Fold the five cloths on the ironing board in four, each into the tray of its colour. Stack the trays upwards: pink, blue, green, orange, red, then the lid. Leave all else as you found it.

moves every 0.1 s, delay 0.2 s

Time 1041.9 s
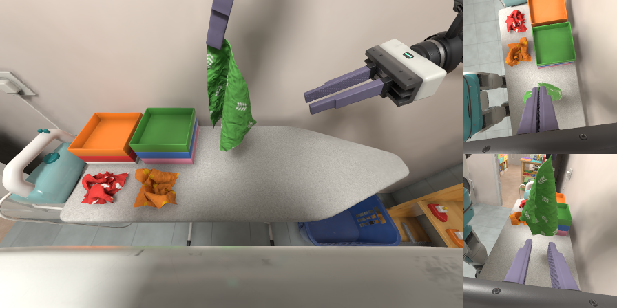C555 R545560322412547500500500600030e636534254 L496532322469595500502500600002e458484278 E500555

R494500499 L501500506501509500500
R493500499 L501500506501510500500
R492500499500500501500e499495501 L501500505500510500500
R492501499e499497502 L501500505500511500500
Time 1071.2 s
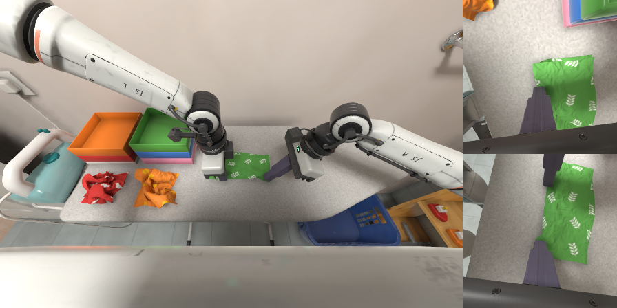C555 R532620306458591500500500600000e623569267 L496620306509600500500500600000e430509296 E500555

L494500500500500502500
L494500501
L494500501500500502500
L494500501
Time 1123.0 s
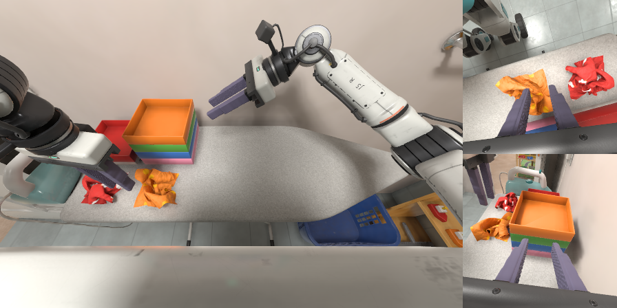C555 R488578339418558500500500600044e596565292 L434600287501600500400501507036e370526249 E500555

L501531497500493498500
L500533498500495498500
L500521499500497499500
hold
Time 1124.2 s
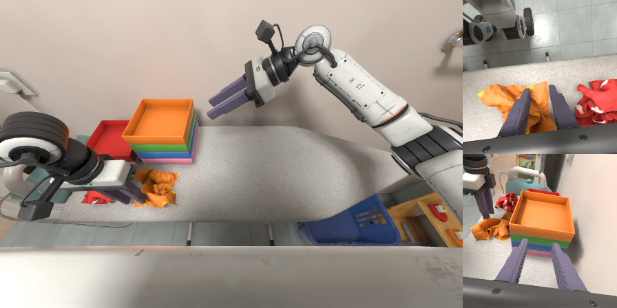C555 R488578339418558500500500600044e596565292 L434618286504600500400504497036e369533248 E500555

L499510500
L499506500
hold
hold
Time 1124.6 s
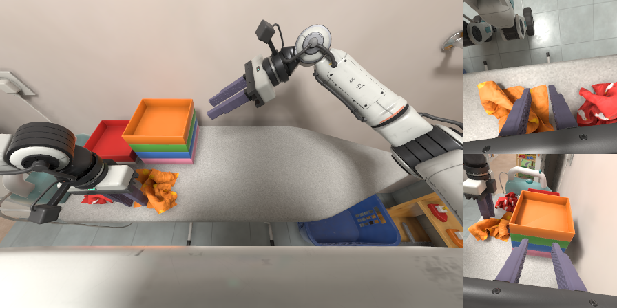C555 R488578339418558500500500600044e596565292 L434621286504600500400504498033e369535248 E500555

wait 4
L501501500
L501503500
L500504500
L500505500
hold
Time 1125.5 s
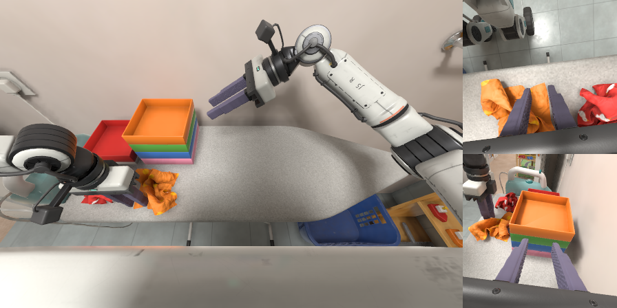C555 R488578339418558500500500600044e596565292 L434621286504600500400504498032e369535249 E500555

L500504500
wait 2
L500504500500500500495
L501503500
L503503500500500500490
L504503500
L502503500500500500494
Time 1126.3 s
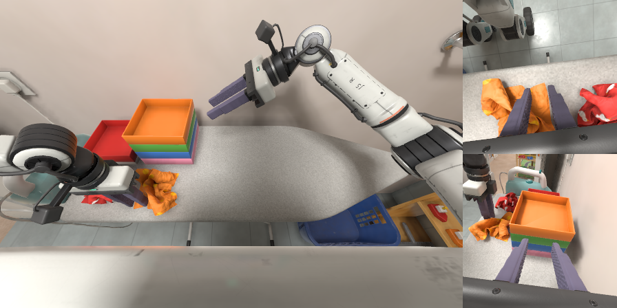C555 R488578339418558500500500600044e596565292 L435621286505600500400505498023e369535249 E500555

L502503500
L502503500500500500495
L503503500
L502504500500500500500
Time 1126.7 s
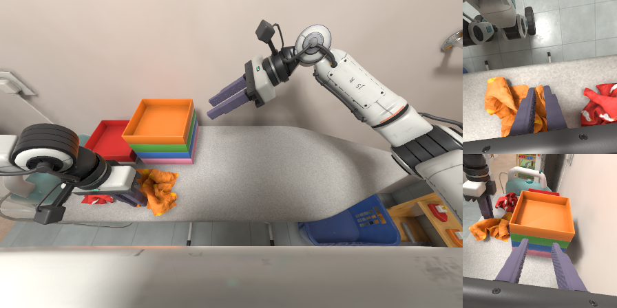C555 R488578339418558500500500600044e596565292 L436621286505600500400505498012e369535250 E500555

hold
hold
L501499500500500500497
L502498500
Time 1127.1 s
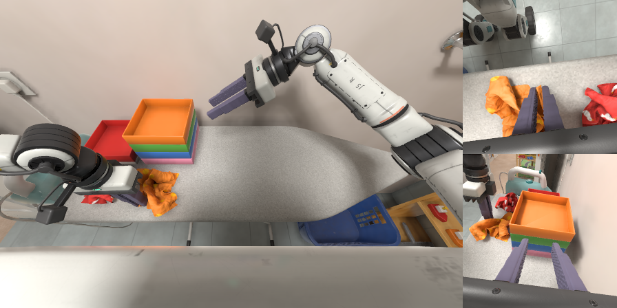C555 R488578339418558500500500600044e596565293 L436621286505600500400505498011e369535251 E500555

L501498500500500499497
L501499500
L501499500500500500504
hold
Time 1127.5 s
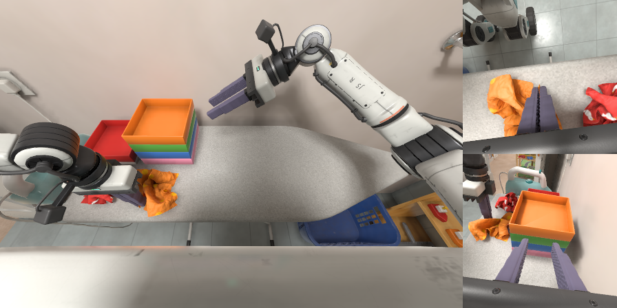C555 R488578339418558500500500600044e596565292 L437621286506600500400506498003e369535250 E500555

L500500500
L500500500500500500495
hold
hold
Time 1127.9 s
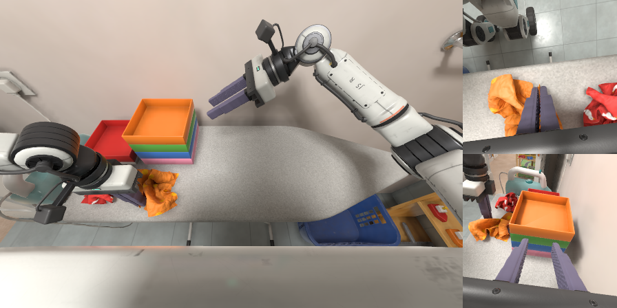C555 R488578339418558500500500600044e596565292 L437620285506600500400506498004e369534251 E500555

hold
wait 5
L501493501500501502500
L502485502500501504500
L503481502500502504500
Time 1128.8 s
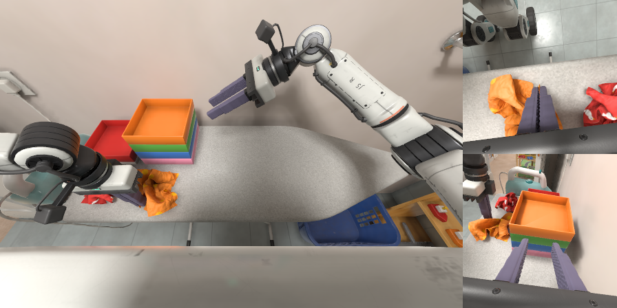C555 R488578339418558500500500600044e596565292 L437620285505600500400505498003e370534251 E500555

L503479503501504503500
L504478503501505502500
L505478504501505500500
L506479505501506500500
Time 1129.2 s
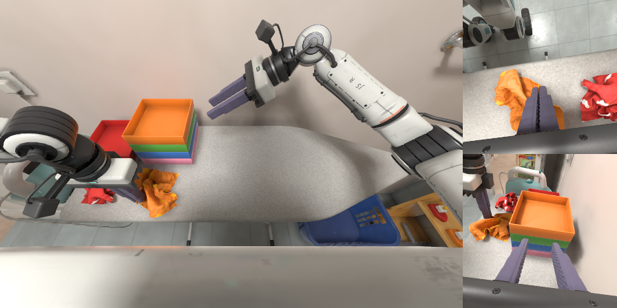C555 R488578339418558500500500600044e596565292 L439610287500600501400500503003e371530255 E500555

L506480506501506500500
L506482506501505500500
L505484505501504500500e503489503
L503491502
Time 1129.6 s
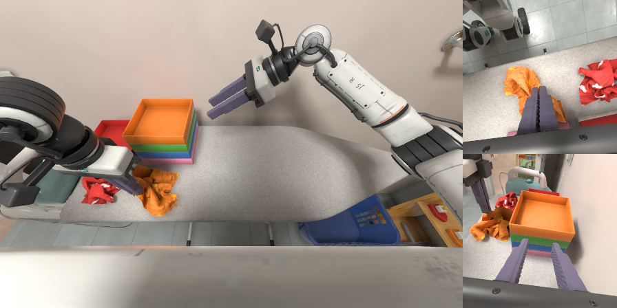C555 R488578339418558500500500600044e596565292 L441602289500600503401500511003e373526257 E500555

L501497501500501500500
hold
hold
hold
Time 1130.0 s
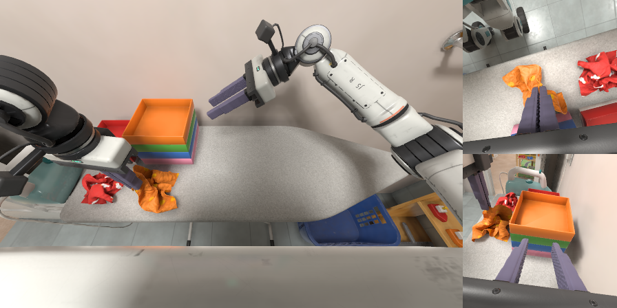C555 R488578339418558500500500600044e596565292 L442599290500600503401500514003e373524257 E500555

hold
R507498499500500501497 L505491500499504500500
R515496498500500502495 L509481501498508500500
R520495497499500502500 L513475502498510501500
R520496497499500502500 L514474503498511501500
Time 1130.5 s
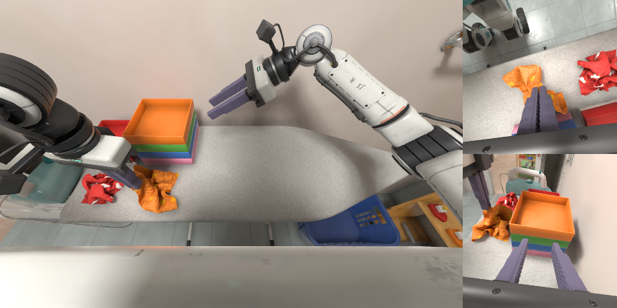C555 R491577338417556500500500600044e599565291 L444595290501600502402500519003e375522259 E500555

R519496497500499502495 L515474503497511501500
R519495497500499502494 L515474504497512501500
R521495497500500502500 L517474504497513501500
R521495497500500502500 L519473504497513501500e519480515
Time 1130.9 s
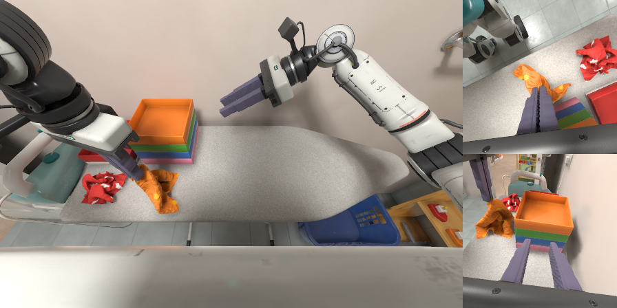C555 R499575337416554500500500600033e605566287 L449585291499600499406499533003e381515266 E500555

R520495497500500502500 L521473505498513501500e523479516
R520495496500500502500 L522473506498514501500e525482517
R521496496500500502500 L523473506497515502500e527482517
R521496497500499502500 L525473506497515502500
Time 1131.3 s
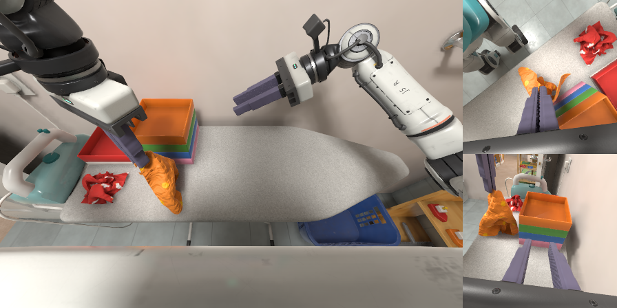C555 R508573336414551500500500600033e611566282 L458573293497600495414499552003e391507273 E500555

R520495497499499502500 L525474507497515502500
R519495497499500502500 L524475509497515502500
R519495496500500502500 L524475511498516503500
R518495495500500502500 L525475512498516503500
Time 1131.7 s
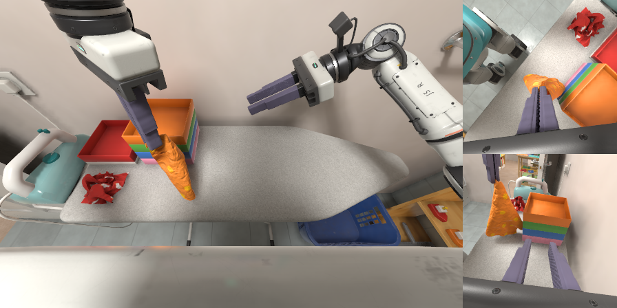C555 R517571334413549499500501600033e616566277 L468561297492599492428500570003e404500281 E500555

R518495495500500502500 L525476514498515503500e538481505
R518495495500500502500 L524477516498515503500e540475498
R516495495500500502500 L522477517499515503500e540476495
R514495495500500502500 L521479518499515503500e540480494
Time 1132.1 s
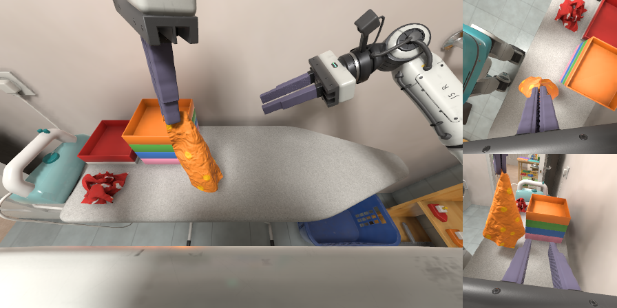C555 R526568332411546500500500600033e621565272 L481549303484598491449500586003e421492284 E500555

R512496495500500502500 L520481520499515503500e540483493
R511496495500499502500 L518482521499515503500e540486492
R510497495500499502500 L516484522500514504500e540490492
R508497495500500502500 L514486524500514504500e539495493
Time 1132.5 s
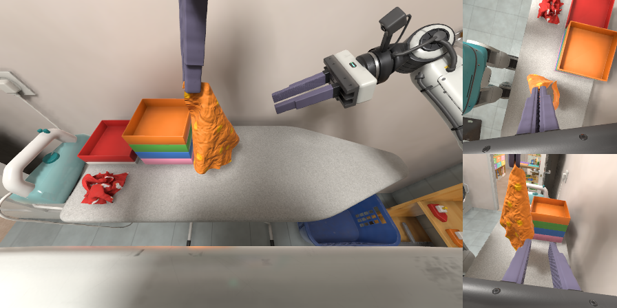C555 R531566330410543500500500600033e624565268 L489541311479597492467500594003e439484281 E500555

R506496495500500502500 L513487525500514503500e536502498
R506497495500500502500 L512488525500513503500e533508502
R505498496500500502500 L511490525500512503500e535511502
R504497496 L509492521500510502500e531507497
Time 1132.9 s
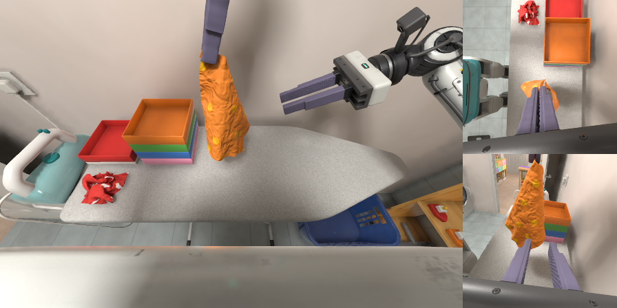C555 R534565328409540500500500600033e626565265 L495535321472596496487500599003e456485280 E500555

L504495511501506501500e517501495
L501498503
hold
hold
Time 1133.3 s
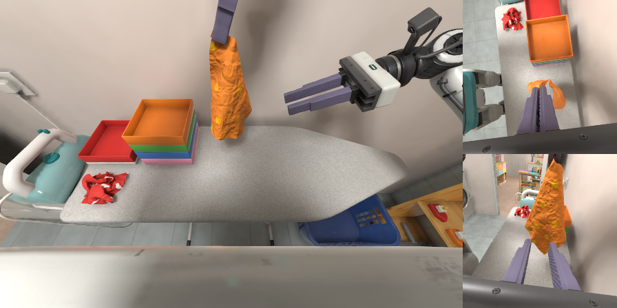C555 R536564327408539500500500600033e627564263 L498532328470595500499500600003e464487279 E500555

hold
hold
hold
hold
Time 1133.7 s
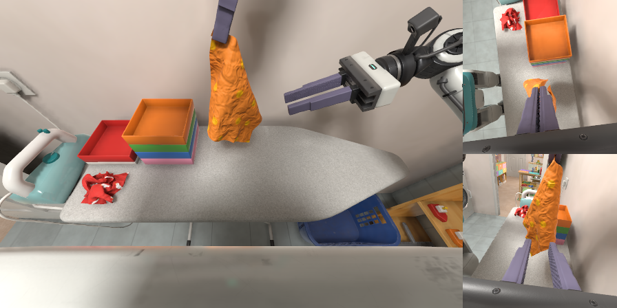C555 R536564327408539500500500600033e627564263 L498532328470595500499500600003e464487279 E500555

hold
hold
hold
hold
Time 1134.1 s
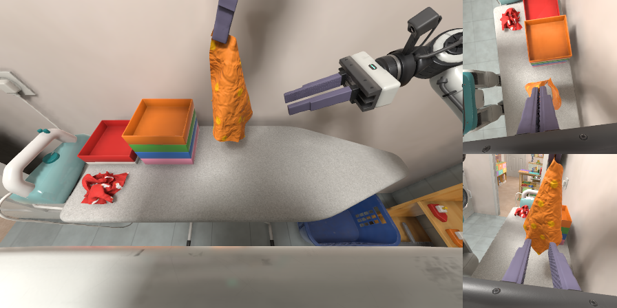C555 R536564327408539500500500600033e627564263 L498532328470595500499500600003e464487279 E500555

hold
hold
hold
hold
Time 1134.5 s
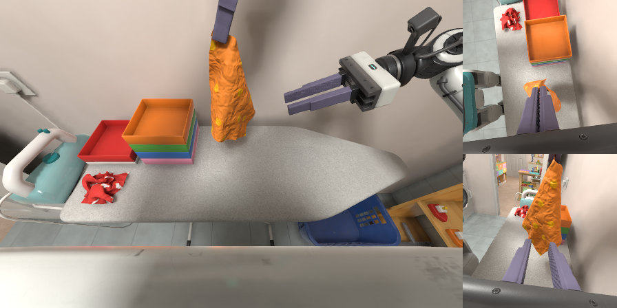C555 R536564327408539500500500600033e627564263 L498532328470595500499500600003e464487279 E500555

hold
hold
hold
hold
